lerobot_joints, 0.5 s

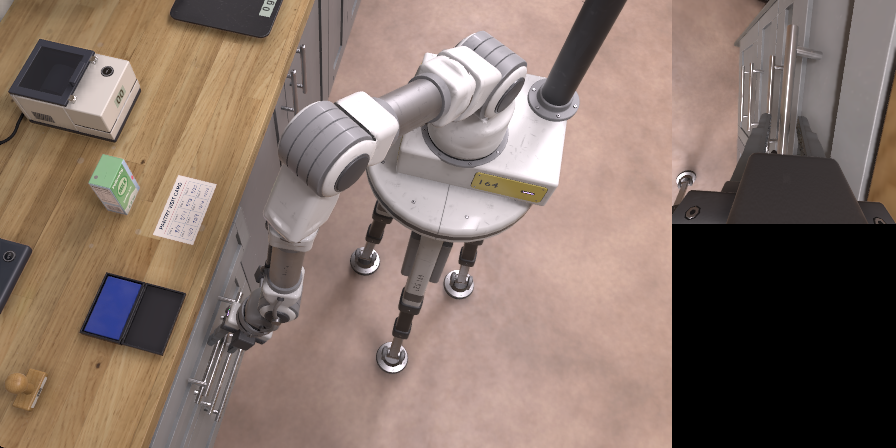R joints 31 60 0 109 -129 22 94, 433 -333 792, 20 -46 -87, -1 -88 47, 30. Torso joints 361. Camera 672 -64 1952, -41 -10 -91, -26 97 1
{"j1.pos": 31.1, "j2.pos": 59.5, "j3.pos": -0.1, "j4.pos": 109.3, "j5.pos": -128.9, "j6.pos": 21.8, "j7.pos": 93.6, "grip.pos": 37, "t1.pos": 361.2}

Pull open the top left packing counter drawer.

{"j1.pos": 30.9, "j2.pos": 59.4, "j3.pos": 0.0, "j4.pos": 109.6, "j5.pos": -128.7, "j6.pos": 22.1, "j7.pos": 93.7, "grip.pos": 0, "t1.pos": 361.2}
